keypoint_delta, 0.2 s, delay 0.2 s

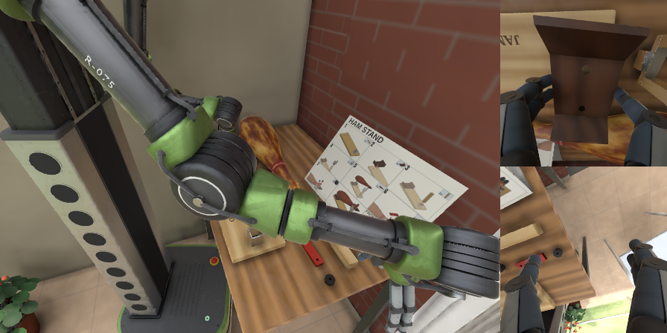R 269 510 244, 0 100 0, 7 0 -100, 126, tips 0 -75 146, 12 74 147, -12 74 147. L -80 546 771, 2 100 1, -23 0 97, 84, tips 0 52 145, 12 -50 146, -12 -50 146. Base. Camera 646, 0 61 79, 100 0 0

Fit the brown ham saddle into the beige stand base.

R500500500 L478530495488501479502499514t500481500i500515500m500516499 B500500500
